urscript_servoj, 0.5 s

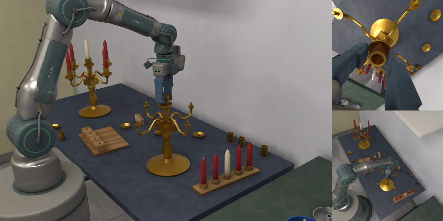R joints 4 20 96 -1 63 66, 564 -40 296, 1 -1 -100, 94 35 0, 43. Torso joints 125. Base. Camera -338 -1149 841, 58 72 -39, 77 -64 -5
servoj([0.0703, 0.3521, 1.6827, -0.0091, 1.0955, 1.1524])
rq_move(134)
set_torso([0.125])
set_base([0.000, 0.000, 0.0000])

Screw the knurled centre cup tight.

servoj([0.0495, 0.3157, 1.7350, -0.0046, 1.0870, 0.0428])
set_base([0.000, 0.000, -0.0001])
